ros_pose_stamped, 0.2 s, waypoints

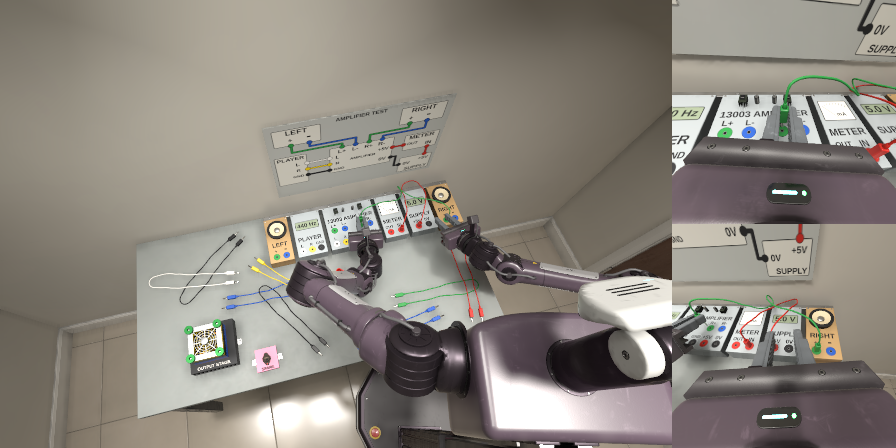R 562 19 968, 80 35 -48, 40 -92 0, 27. L 588 282 894, 93 12 -35, 13 -99 0, 11. Base. Camera -19 360 2067, 45 1 -89, 2 -100 0
right_pose: {position: {x: 0.5624, y: 0.0192, z: 0.9682}, orientation: {x: -0.842, y: -0.177, z: -0.498, w: 0.103}}
right_gripper: {position: 0.0268}
left_pose: {position: {x: 0.5884, y: 0.2819, z: 0.8942}, orientation: {x: -0.819, y: -0.053, z: -0.570, w: 0.038}}
left_gripper: {position: 0.0108}
base: {forward: 0.0000, left: 0.0000, turn_left: 0.000}

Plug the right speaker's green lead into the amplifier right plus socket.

right_pose: {position: {x: 0.5625, y: 0.0193, z: 0.9680}, orientation: {x: -0.843, y: -0.176, z: -0.497, w: 0.106}}
left_pose: {position: {x: 0.5885, y: 0.2824, z: 0.8901}, orientation: {x: -0.819, y: -0.053, z: -0.570, w: 0.038}}
left_gripper: {position: 0.0000}
base: {forward: 0.0003, left: 0.0007, turn_left: 0.000}
